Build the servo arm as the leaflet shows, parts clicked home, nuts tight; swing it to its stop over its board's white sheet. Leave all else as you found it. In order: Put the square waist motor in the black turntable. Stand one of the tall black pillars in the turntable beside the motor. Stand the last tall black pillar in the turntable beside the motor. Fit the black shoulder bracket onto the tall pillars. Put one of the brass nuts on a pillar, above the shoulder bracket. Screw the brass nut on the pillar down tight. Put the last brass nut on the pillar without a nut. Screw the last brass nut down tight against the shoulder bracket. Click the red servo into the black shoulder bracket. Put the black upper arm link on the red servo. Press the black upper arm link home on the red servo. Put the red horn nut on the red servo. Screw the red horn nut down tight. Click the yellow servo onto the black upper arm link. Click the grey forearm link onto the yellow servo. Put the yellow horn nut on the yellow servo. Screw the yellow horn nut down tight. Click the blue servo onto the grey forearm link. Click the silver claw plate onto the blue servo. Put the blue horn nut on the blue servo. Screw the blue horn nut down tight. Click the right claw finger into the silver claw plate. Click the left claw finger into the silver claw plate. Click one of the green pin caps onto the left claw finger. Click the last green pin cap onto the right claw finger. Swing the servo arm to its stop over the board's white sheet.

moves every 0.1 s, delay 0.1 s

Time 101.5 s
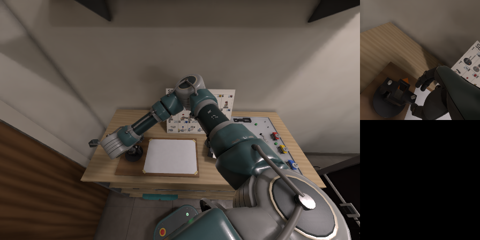C550 R439643329499600502504498600035t515522624i524571625m506572625r490540565l478540558e509566334 E471550

hold
Rl500499501
hold
R507500499500499500500i500501500m500501500
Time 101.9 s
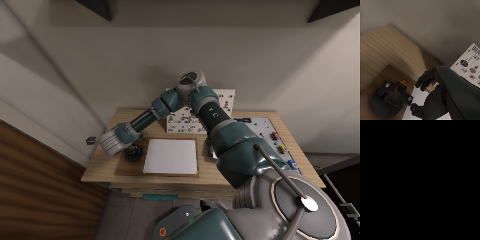C550 R439641329499600502505498600035t515522624i524571625m506572625r490540566l479539559e509564335 E471550

R521500500500497500500
R536500501500496500500
R546500502500494500500e544491508
R550500502500493500500e550490506
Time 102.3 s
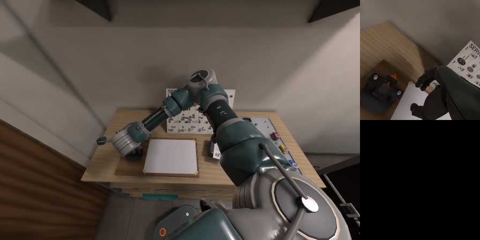C550 R451641330499600502500498600036t515522624i524572625m506572625r490540566l479539560e518564337 E471550

R552501502500493499500e556493503
R552501502500493499500e557494498
R552501502500493499500e561492494
R552502502499493500500
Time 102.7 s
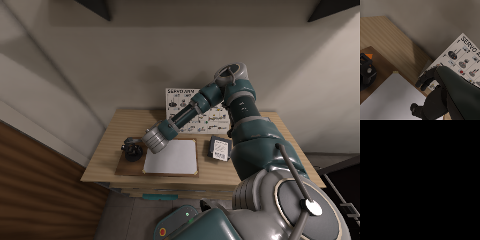C550 R473641332499600502489498599036t515522624i524572625m506573625r490540566l479539560e541560338 E471550

R552502502499494500500e571502479
R551501502500493500500e576511468
R551502502500493500500e578511458
R551502502500493500500e573507449
